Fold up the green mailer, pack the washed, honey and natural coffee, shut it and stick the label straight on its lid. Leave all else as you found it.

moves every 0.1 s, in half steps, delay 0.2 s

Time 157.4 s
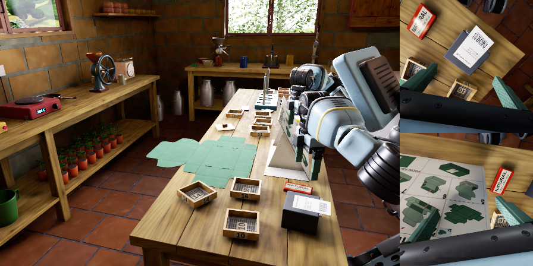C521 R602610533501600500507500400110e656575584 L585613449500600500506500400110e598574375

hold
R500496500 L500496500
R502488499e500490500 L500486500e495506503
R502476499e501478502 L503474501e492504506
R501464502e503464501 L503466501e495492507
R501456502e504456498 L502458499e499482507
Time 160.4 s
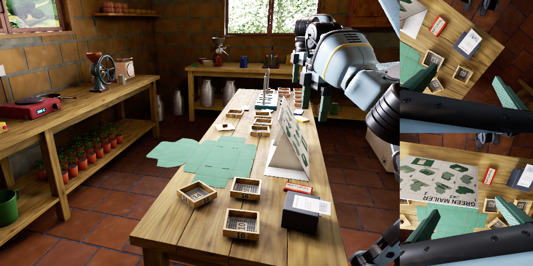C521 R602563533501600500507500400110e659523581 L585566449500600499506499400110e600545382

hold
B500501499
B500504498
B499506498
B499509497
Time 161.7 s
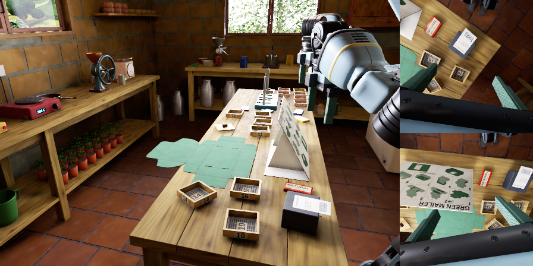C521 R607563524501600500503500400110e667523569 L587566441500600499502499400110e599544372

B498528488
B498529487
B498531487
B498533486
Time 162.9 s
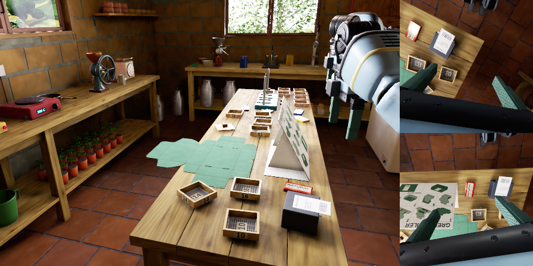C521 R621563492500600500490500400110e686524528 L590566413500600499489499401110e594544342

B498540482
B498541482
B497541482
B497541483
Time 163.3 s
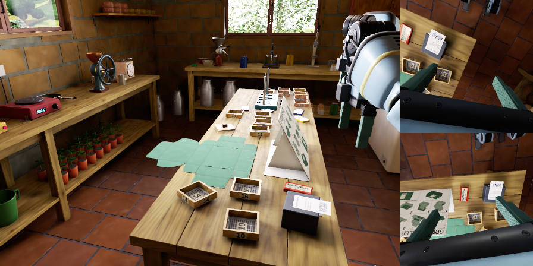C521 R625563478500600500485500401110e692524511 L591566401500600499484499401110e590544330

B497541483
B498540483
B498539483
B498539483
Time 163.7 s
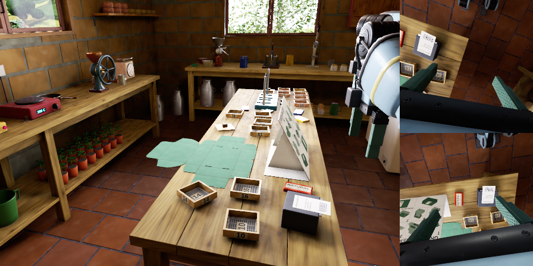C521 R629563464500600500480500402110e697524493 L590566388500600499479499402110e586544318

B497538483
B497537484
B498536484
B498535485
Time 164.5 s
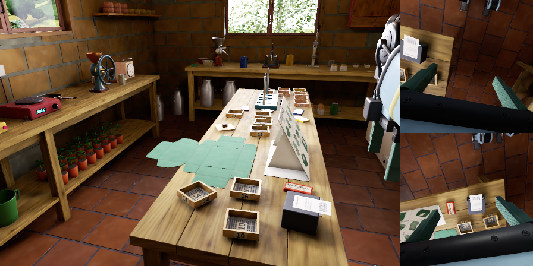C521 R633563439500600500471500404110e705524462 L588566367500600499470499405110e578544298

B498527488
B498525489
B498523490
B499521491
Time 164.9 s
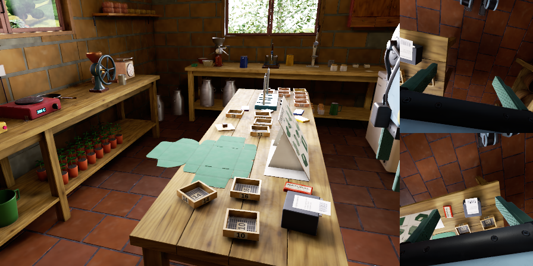C521 R635563429500600500467500406110e707524450 L587566359500600499466499406110e574544290

B499518492
B499516493
B499514494
B499512495
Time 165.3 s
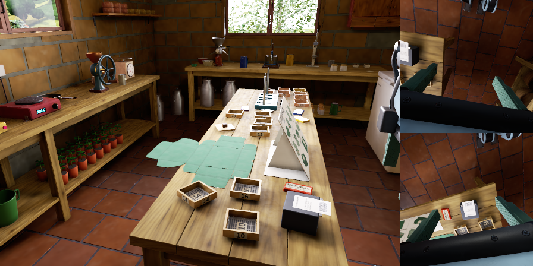C521 R635563422500600500465500406110e708523441 L585566353500600499464499407110e571544285

B499510496
B499507497
B500504498
B500502499
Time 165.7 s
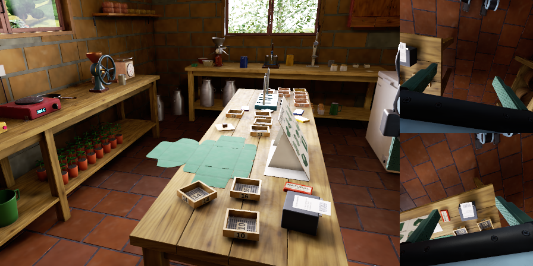C521 R636563418500600500463500407110e708523437 L585566350500600499462499407110e570544282

B501502500
B505502499
B510504498
B514506498
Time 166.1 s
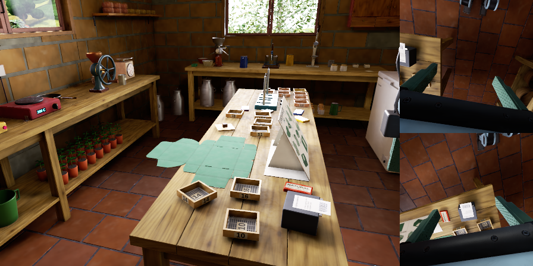C521 R636563417500600499463500407110e708523436 L585566350500600499462499407110e569544282

B518509497
B523511496
B527512495
B531514495
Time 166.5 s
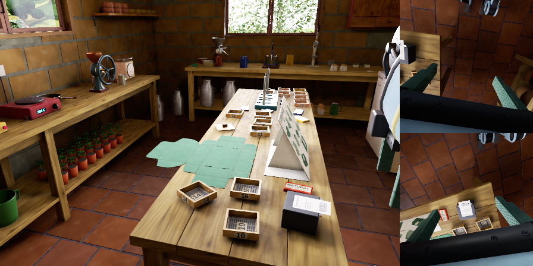C521 R629563417500600499462500407110e701524436 L578566350500600499461499408110e560544283

B535516494
B539517493
B543519493
B546521492
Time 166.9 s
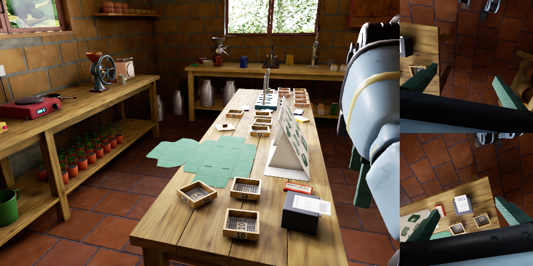C521 R616563418500600499461500408110e687524435 L563566351500600499460499408110e544544284

B550522491
B553523491
B555524491
B557526490
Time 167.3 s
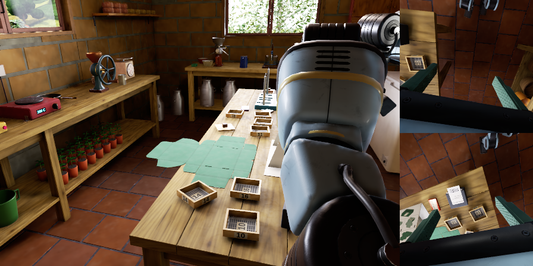C521 R597563418500600500459500409110e667524434 L542565353500600499458499409110e520544287

B561527489
B563528489
B564528489
B566529489
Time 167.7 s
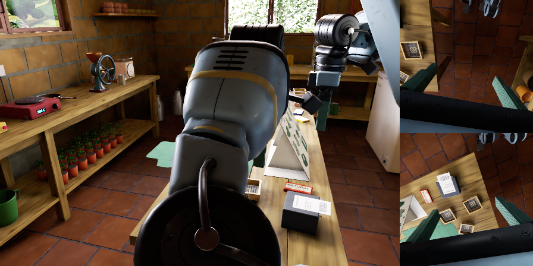C521 R573563420500600500456500410110e643524433 L516565356500600499455499411110e492544291

B567529489
B569530488
B569530488
B569531488
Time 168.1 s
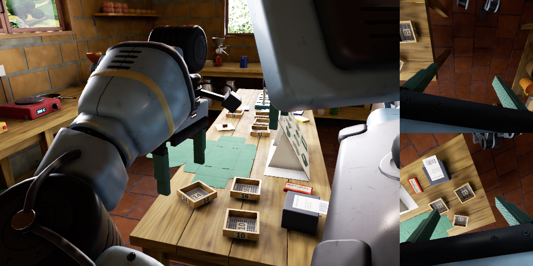C521 R545563423500600499453500412110e616524434 L487565361500600499452499412110e460544297

B569531488
B569531488
B569530488
B568530488
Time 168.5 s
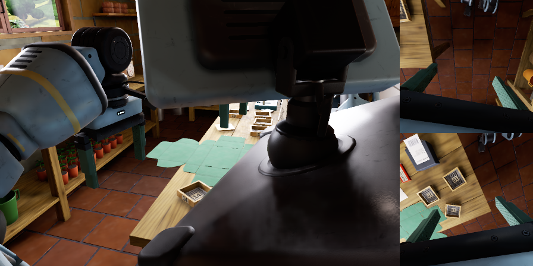C521 R517563427500600499450500414110e588524435 L456566367500600499449499414110e427544304

B566529489
B566529489
B564528489
B562528489
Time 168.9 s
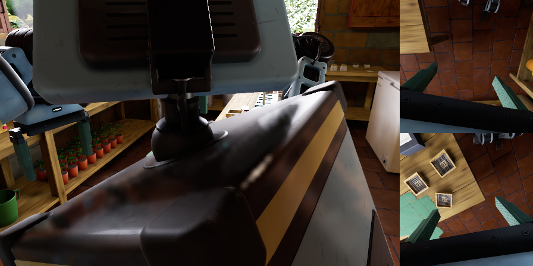C521 R490563431500600499447500415110e561524437 L427566374500600499446499416110e396544312

B560527489
B557525490
B555524491
B551523491
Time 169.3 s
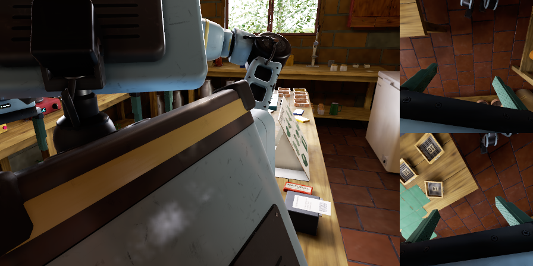C521 R465563436500600499444500417110e537523440 L400566381500600499443499418110e368544320

B548521492
B545520492
B542519493
B538517493
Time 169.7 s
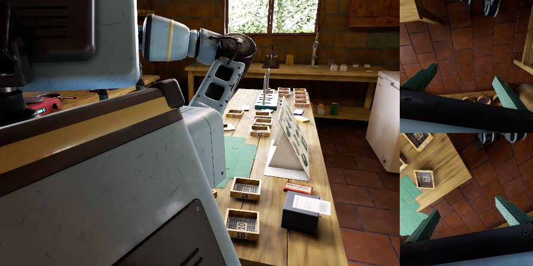C521 R445563441500600499442500419110e518523443 L379566388500600499441499419110e345544327

B535515494
B530513495
B526512496
B521510496
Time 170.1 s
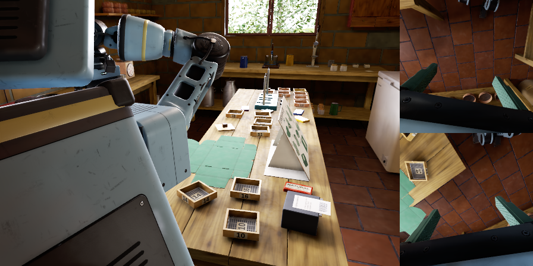C521 R430563445500600499440500420110e504523445 L363566393500600499439499420110e329544333

B517508497
B513506498
B508503499
B504501499
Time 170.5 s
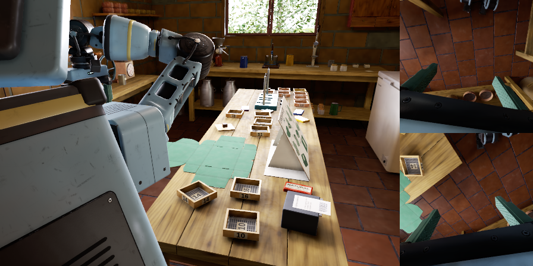C521 R422563447500600499440500420110e496523446 L354566396500600499439499421110e321544335

B503501498
B505502494
B510503490
B516504485
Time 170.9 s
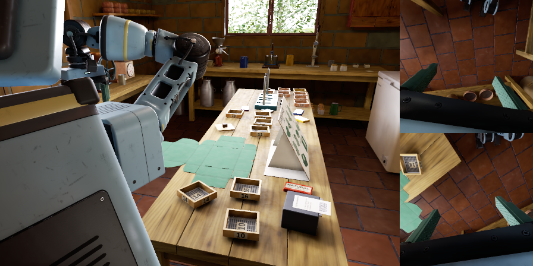C521 R421563448500600499439500421110e496523446 L353565397500600499438499421110e319544337

B521505480
B525506475
B530508471
B534509467
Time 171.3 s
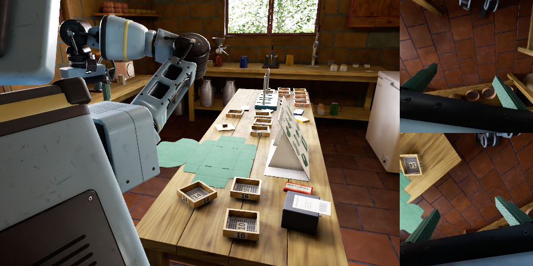C521 R420563452500600499435500424110e495524446 L350566404500600499434499425110e312544347

B539510463
B543510459
B547511455
B550511452
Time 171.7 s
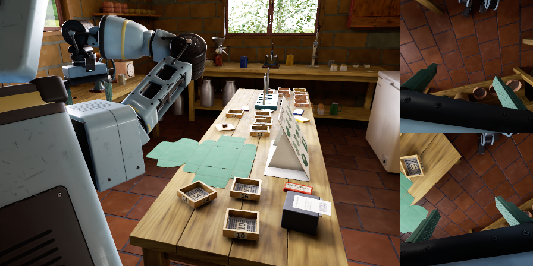C521 R419563458500600499428500431110e492524446 L344565418499600500427499432110e300544367

B554512448
B557512445
B560513442
B563514440
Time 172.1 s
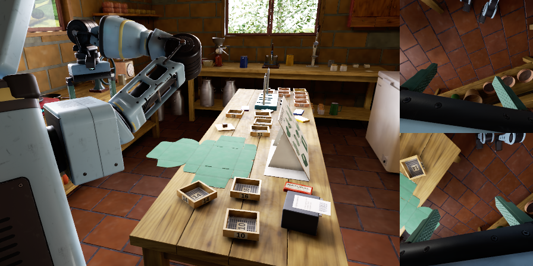C521 R419563469500600499418500442110e489524446 L339565441499600500418499443110e288544397

B566514436
B567514435
B570515433
B572515431
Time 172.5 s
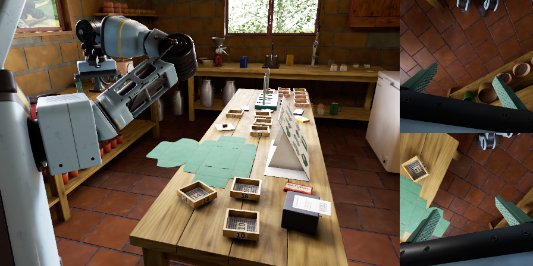C521 R421563482500600499409500458110e486524446 L337566469499600500409499459110e278544436

B573515430
B573515430
B573515429
B574515428
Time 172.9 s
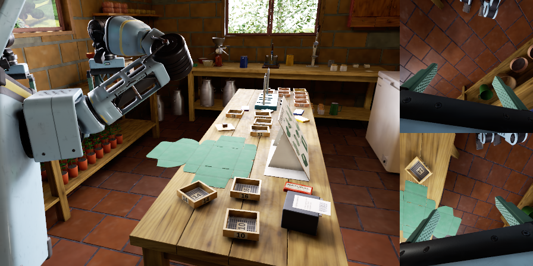C521 R425563496500600499402500478110e482524447 L340566500499600500402499479110e277544481

B574515429
B574516429
B573515430
B571515431
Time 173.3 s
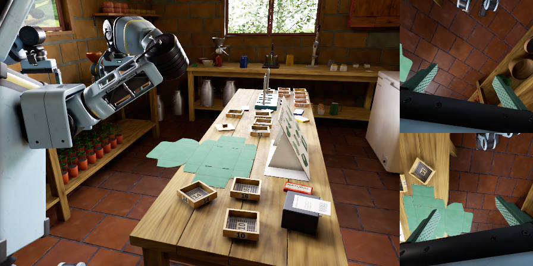C521 R434563509500600500400500499110e478524449 L352565531499600500400499500110e285544526

B571515432
B569515433
B566514436
B564514438
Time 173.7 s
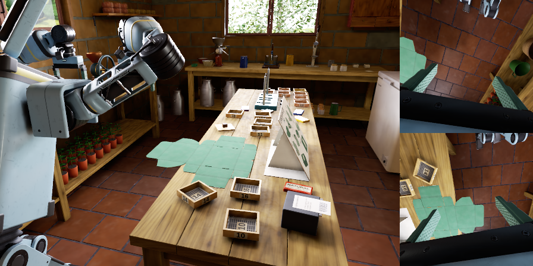C521 R444563520499600500402500520110e475524452 L368566558499600500402499521110e302544566

B562513440
B559513443
B556513447
B553512450
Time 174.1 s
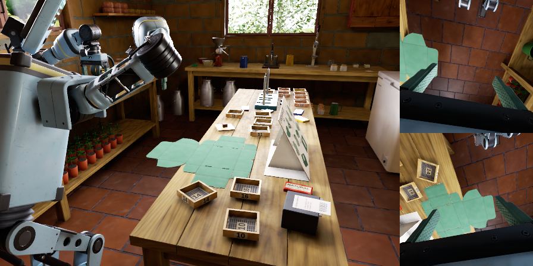C521 R455563527499600500407500538110e473524454 L387566579499600500408499539110e323544598

B549511453
B544510456
B541510460
B536509465
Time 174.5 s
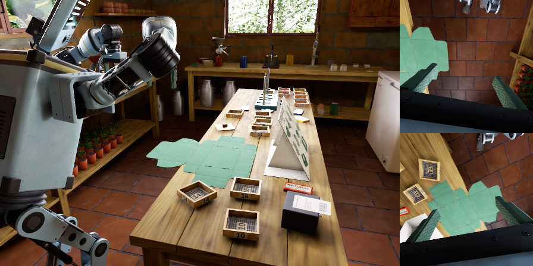C521 R464563532499600500414500551110e472524457 L406566593499600500414499552110e344544621

B533508468
B528507473
B523506477
B518505482
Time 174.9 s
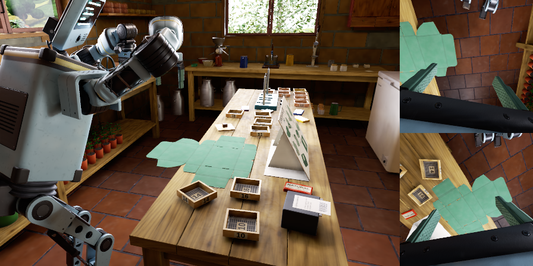C521 R471563534499600500420500560110e471524459 L419566601499600500420499560110e359544634

B514503487
B509502492
B504501496
B501501495
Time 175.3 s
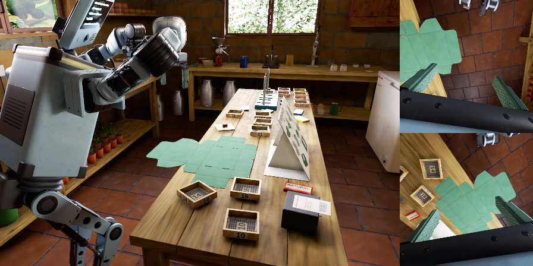C521 R475563535499600500423500563110e471523460 L426566604499600500423499564110e367544639

B502503489
B503505479
B505507468
B507509459
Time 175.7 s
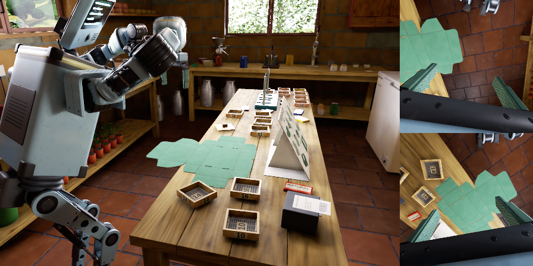C521 R475563532499600500424500565110e468523457 L428565603499600501425499566110e370544640

B509511451
B511512444
B512514436
B512515430
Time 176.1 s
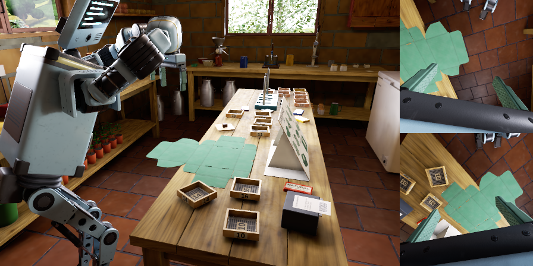C521 R474563522499600500433500575110e456524447 L436566598499600501434499575110e385544642

B513516426
B514517422
B515517419
B515517419
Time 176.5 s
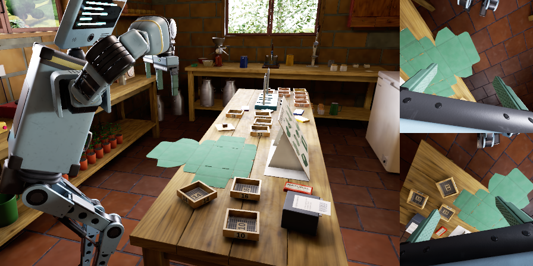C521 R468563504499600500451499587110e435524435 L448565587500600501452499588110e408544641

B515517418
B514517420
B514516423
B513516426
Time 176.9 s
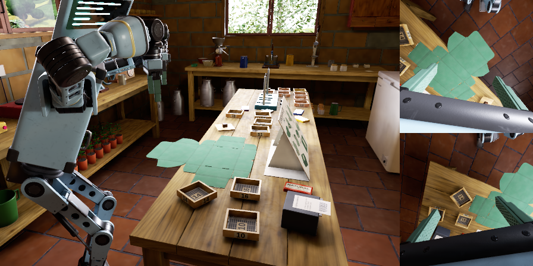C521 R458563486499600500473499596110e408524427 L458566571500600501474499597110e432544633

B512515430
B511514436
B510512443
B509511451
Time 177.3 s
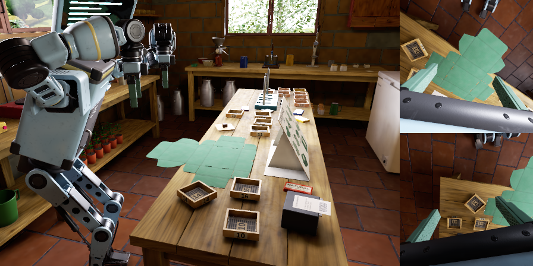C521 R445563473499600500495500600110e385524425 L464566556500600501496499600110e451544622

B507509459
B505507469
B504505478
B502502488
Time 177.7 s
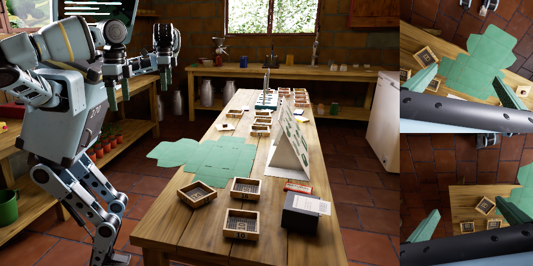C521 R436563466499600500509500600110e371524427 L466566545500600501510499600110e461544614

hold
hold
hold
hold
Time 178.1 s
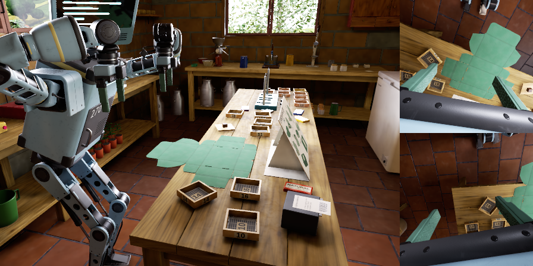C521 R434563464499600500512500599110e368523427 L466566543500600501513499599110e463544612

hold
hold
hold
B501501500
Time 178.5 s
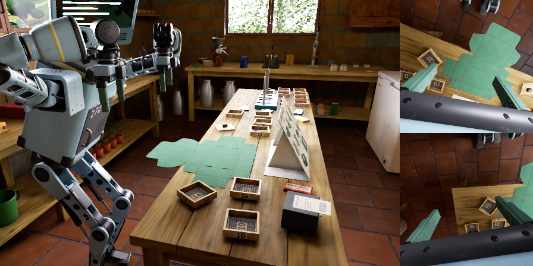C521 R434563464499600500512500599110e368523427 L466566543500600501513499599110e463544612

B503504498
B508510496
B513516494
B517521493
B520525492
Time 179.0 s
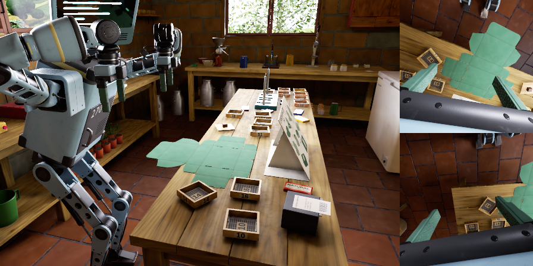C521 R435563466500600501512499599110e370524431 L467565544500600501514499599110e467544614

B523529490
B526531488
B528534487
B529536487
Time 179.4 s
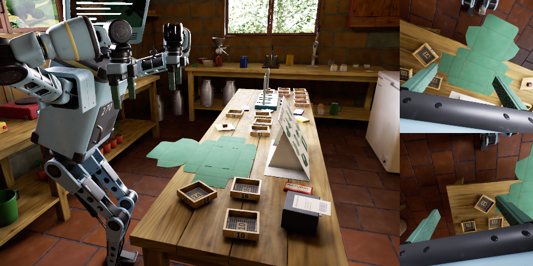C521 R443563474500600501515500599110e377524441 L477565551500600501516499599110e479544622

B530536487
B530536487
B529535487
B527534488
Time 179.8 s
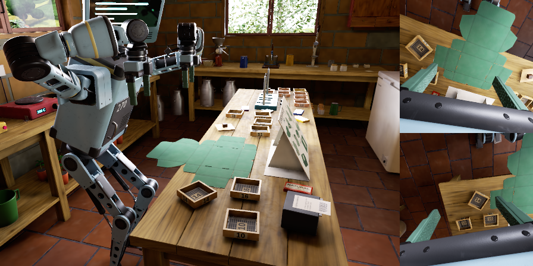C521 R454563485500600500519500598110e387523454 L492566561500600501520499598110e496544631

B525531489
B522528490
B519524491
B516519493
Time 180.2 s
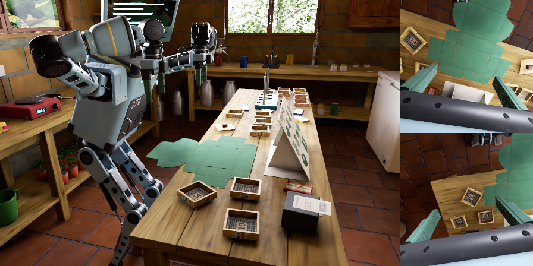C521 R464563494499600500522500597110e396523465 L505566569500600501524499597110e511544638

B512514495
B507509497
hold
hold
